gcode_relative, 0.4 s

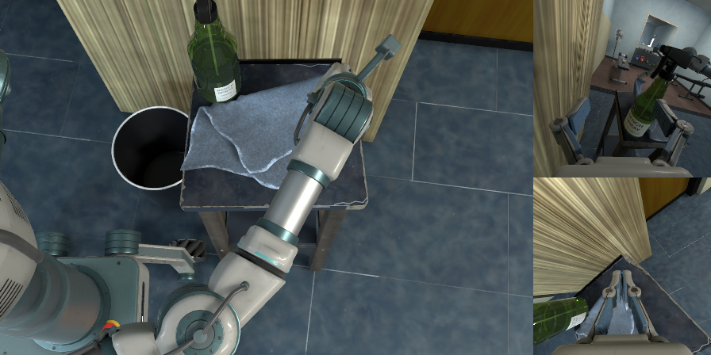R 597 303 895, 16 67 -73, 76 -55 -34, 2. L 292 486 958, 98 -21 -7, -18 -95 27, 96. Camera 464 -155 1717, 0 33 -95, 100 -3 -1

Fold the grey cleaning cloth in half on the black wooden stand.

T1 G91 G1 X4.1 Y22.6 Z-2.5 A3.5 B-7.1 C-5.3 S0.0
T2 G91 G1 X0.1 Y0.0 Z0.0
